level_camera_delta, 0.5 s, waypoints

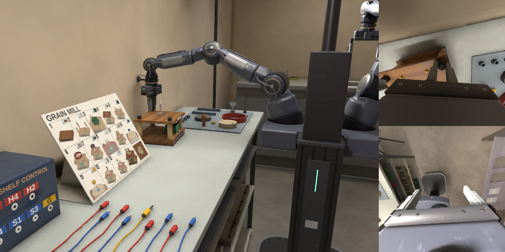R 878 75 1611, 0 100 0, 94 0 -35, 110. L -194 342 1592, 0 100 0, 57 0 82, 19. Base. Camera 474, 0 27 96, 100 0 0

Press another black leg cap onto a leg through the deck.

R501500500500500500500 L501508499499500500490 B500500500
